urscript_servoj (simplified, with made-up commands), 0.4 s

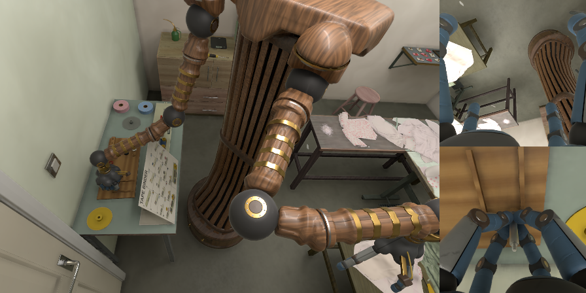R joints -9 18 31 60 -9 -75 -21, 625 -355 49, 0 0 -100, 100 3 0, 6, tips 0 -12 179, 13 0 179, 0 13 179, -12 0 179. L joints 15 83 87 126 -86 -97 20, 219 691 601, 0 0 -100, 94 -34 0, 195, tips 0 110 179, 110 0 179, 0 -110 179, -110 0 179. Torso joints 757. Base. Camera 734 451 1339, -48 -38 -79, -71 70 10
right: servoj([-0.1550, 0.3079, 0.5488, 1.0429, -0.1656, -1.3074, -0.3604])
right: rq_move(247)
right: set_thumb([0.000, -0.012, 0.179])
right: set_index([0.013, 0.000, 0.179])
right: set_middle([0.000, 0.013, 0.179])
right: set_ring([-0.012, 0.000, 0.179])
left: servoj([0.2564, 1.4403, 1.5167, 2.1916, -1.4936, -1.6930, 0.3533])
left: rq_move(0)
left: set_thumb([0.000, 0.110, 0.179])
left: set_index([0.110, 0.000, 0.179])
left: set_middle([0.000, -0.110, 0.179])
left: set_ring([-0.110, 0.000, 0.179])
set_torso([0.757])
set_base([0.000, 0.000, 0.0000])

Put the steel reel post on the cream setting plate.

right: servoj([-0.1552, 0.1967, 0.5389, 1.2893, -0.0963, -1.4535, -0.5169])
right: rq_move(255)
right: set_thumb([0.000, 0.002, 0.171])
right: set_index([-0.009, -0.001, 0.165])
right: set_middle([0.001, -0.007, 0.166])
right: set_ring([0.007, -0.001, 0.166])
left: servoj([0.2566, 1.4407, 1.5164, 2.1934, -1.4938, -1.6933, 0.3512])
set_base([0.000, 0.000, 0.0001])
